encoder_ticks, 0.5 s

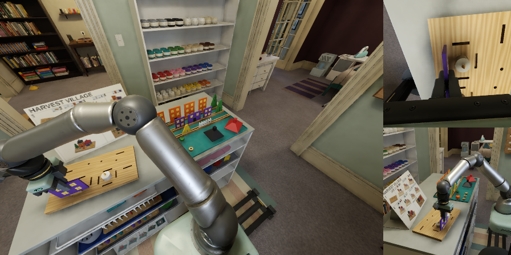R joints -16 42 52 83 -34 71 -13, 418 434 91, 0 0 -100, 100 -8 0, 5. Torso joints 484. Base. Head -29 44. Camera 4 109 600, 63 -36 -69, -49 -87 0
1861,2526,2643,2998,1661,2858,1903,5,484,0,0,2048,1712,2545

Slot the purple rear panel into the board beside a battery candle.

1857,2536,2633,3010,1653,2837,1909,15,484,0,0,2048,1712,2545
